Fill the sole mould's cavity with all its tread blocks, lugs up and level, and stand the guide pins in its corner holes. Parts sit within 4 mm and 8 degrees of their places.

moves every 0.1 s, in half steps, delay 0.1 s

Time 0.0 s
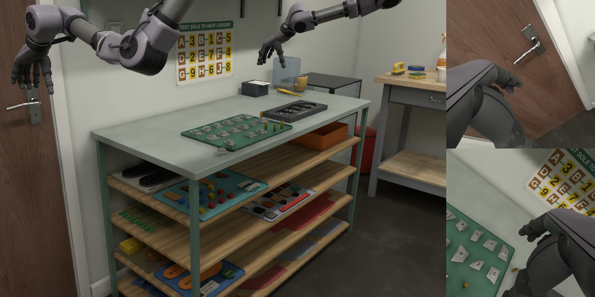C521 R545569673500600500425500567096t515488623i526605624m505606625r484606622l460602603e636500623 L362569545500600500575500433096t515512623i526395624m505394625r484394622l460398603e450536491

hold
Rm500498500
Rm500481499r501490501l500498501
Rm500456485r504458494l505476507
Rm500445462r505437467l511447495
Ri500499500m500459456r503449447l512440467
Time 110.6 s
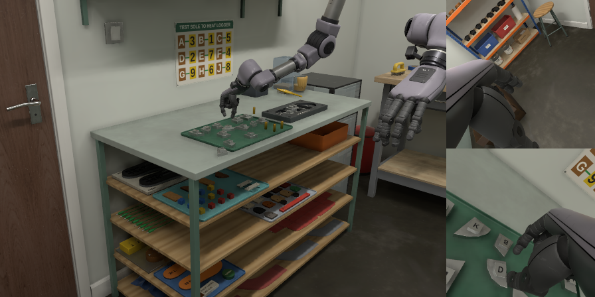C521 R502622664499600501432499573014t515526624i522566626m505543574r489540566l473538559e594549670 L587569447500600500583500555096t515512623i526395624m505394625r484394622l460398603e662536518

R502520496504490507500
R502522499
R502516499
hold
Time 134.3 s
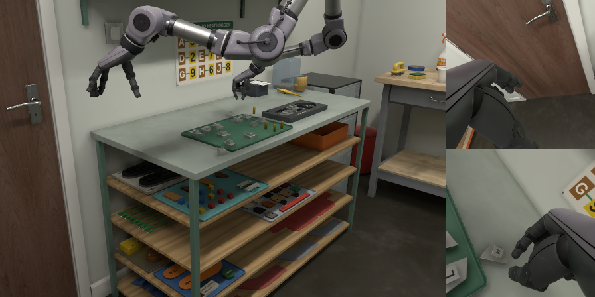C521 R518617726495600500400495507003t515534625i522559626m505543574r489540565l473537559e615541697 L422569531500600500598500480096t515512623i526395624m505394625r484394622l460398603e525536528

R536500506t500506500i499493500
Rt500506500i499493499
Rt500503500
Rt501506498i500492497m500500499r500500499l500500499
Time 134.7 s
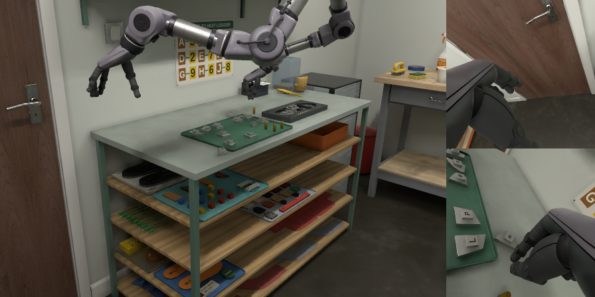C521 R528617727495600498401494491000t515540625i521552626m505544574r489540566l473537559e622533706 L422569531500600500598500480096t515512623i526395624m505394625r484394622l460398603e525536528

R500500500500500500500t501507497i499492497m500500498r500500498l500501499
Rt501501498i500499499r500500499
Rt501491500i501509501m500499500r500500501
Rt501486500i502516500m500500501l500500501
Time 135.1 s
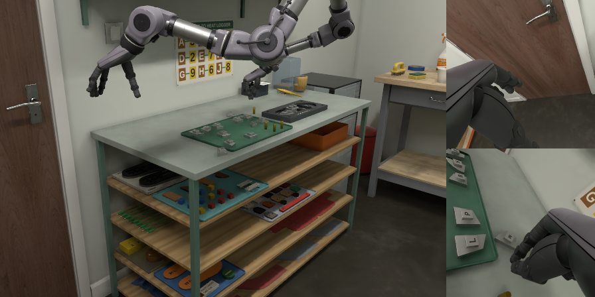C521 R528617727495600497401494491000t514541624i521550625m505544573r489540565l473538558e622533706 L422569531500600500598500480096t515512623i526395624m505394625r484394622l460398603e525536528

Rt500487501
Rm500500501
hold
hold
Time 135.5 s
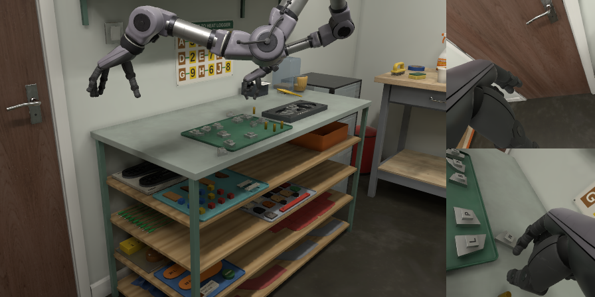C521 R529617727495600497401494491012t515527625i522566625m505543574r489540566l473538559e622533706 L422569531500600500598500480096t515512623i526395624m505394625r484394622l460398603e525536528

hold
hold
R500500482500494500500
R500500460500486500500
R501500436500480500500
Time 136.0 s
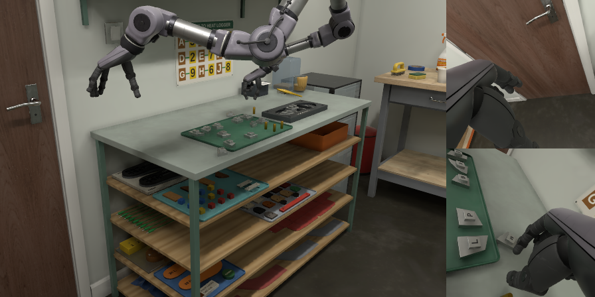C521 R529617725495600497401495489014t515526625i522566625m505543574r489540566l473538559e622533705 L422569531500600500598500480096t515512623i526395624m505394625r484394622l460398603e525536528

R500500419500474500500
R501500402500468500500
R502500394500466500500
R500500392500464500500
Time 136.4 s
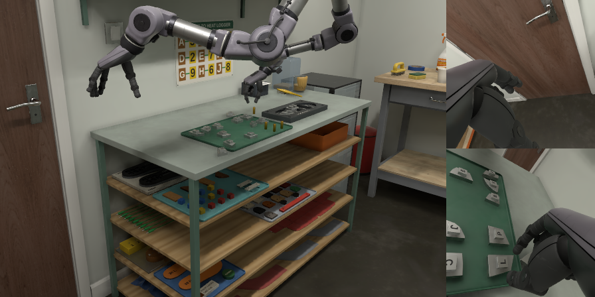C521 R529617707495600497405495470014t515526625i522566625m505543574r489540566l473538559e624537698 L422569531500600500598500480096t515512623i526395624m505394625r484394622l460398603e525536529

R500502395500466500500
R499506406500468500500
R501516421500474500500
R499528440498480501500
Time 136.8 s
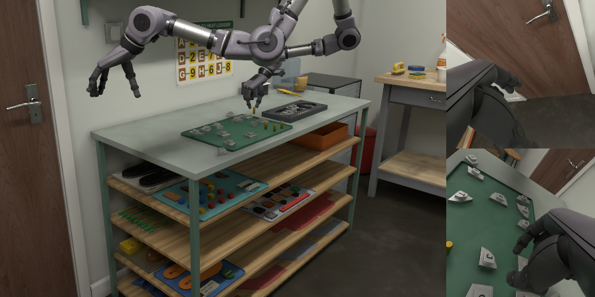C521 R529618687496600497414495449014t515526625i522566625m505543574r489540566l473538559e623542683 L422569531500600500598500480096t515512623i526395624m505394625r484394622l460398603e525536528

R500536460497488500500
R501536483499494498500
R500530494
R500518500
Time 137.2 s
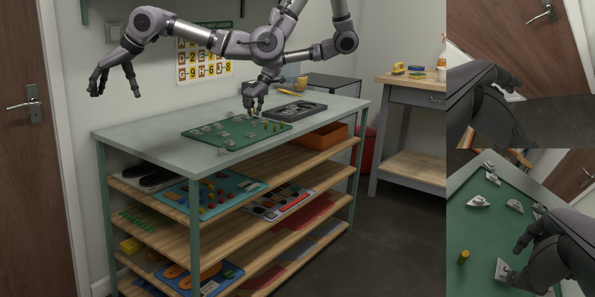C521 R529625680496600496419494442014t515526625i522566625m505543574r489540566l473538559e619546675 L422569531500600500598500480096t515512623i526395624m505394625r484394622l460398603e525536528

hold
hold
hold
R501512502
R500522503
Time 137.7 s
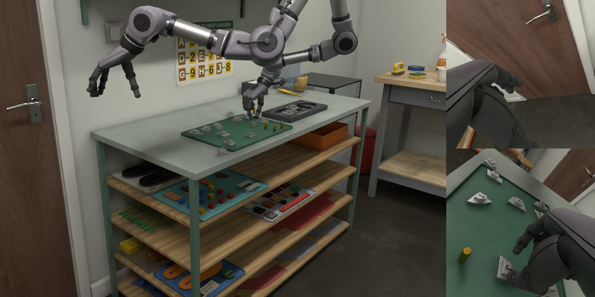C521 R529626680496600496419495442014t515526625i522566625m505543574r489540566l473538559e618546674 L422569531500600500598500480096t515512623i526395624m505394625r484394622l460398603e525536528

R498526501
R498522501
R500518500
R500516500
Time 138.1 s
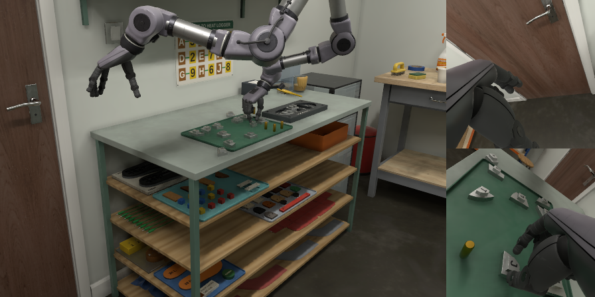C521 R529631680496600496419495442014t515526625i522566625m505543574r489540566l473538559e616547674 L422569531500600500598500480096t515512623i526395624m505394625r484394622l460398603e525536528

hold
R500504500
hold
Rt500505499i500498500
Rt500507500i499496500
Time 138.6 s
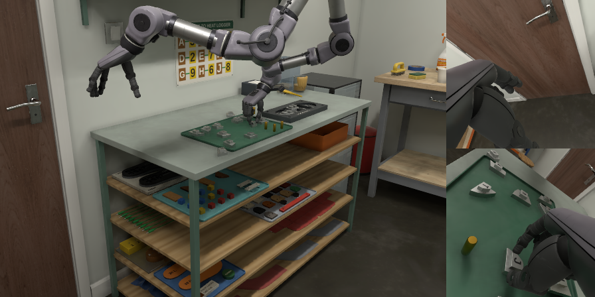C521 R529633680496600496419495442014t515526625i522566625m505543574r489540566l473538559e615547674 L422569531500600500598500480096t515512623i526395624m505394625r484394622l460398603e525536528

hold
Rt500499500i499495500
Rt501503499i500497499
Rt501508498i499493498m500500498r500500498l500500498
Rt501511497i499492497m500500497r500500497
